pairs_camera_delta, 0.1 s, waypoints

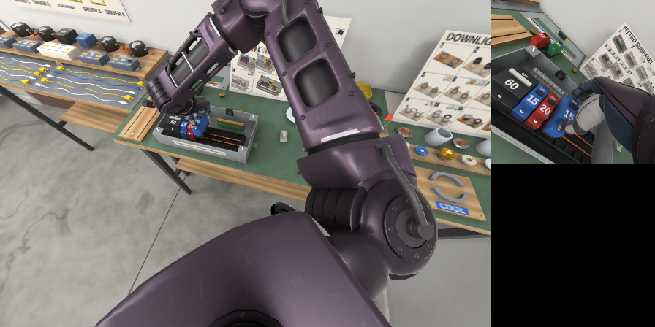R -159 -151 558, 0 47 88, 26 -85 45, 39, tips 13 12 105, 20 64 106, 5 64 105, -9 35 47, -18 35 43. Base. Camera 1380, 0 -47 -88

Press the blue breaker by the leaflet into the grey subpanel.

position x=+1 y=+5 z=+11 rotation rx=-0.1 ry=-0.2 rz=-0.1 grip=-15 thumb thumb_x=+1 thumb_y=+15 thumb_z=-2 index index_x=-1 index_y=-7 index_z=-1 middle middle_x=+0 middle_y=-7 middle_z=-2 ring ring_x=+0 ring_y=-1 ring_z=+0 little little_x=+0 little_y=+0 little_z=+0 | base forward=+0 left=+0 turn_left=+0.0
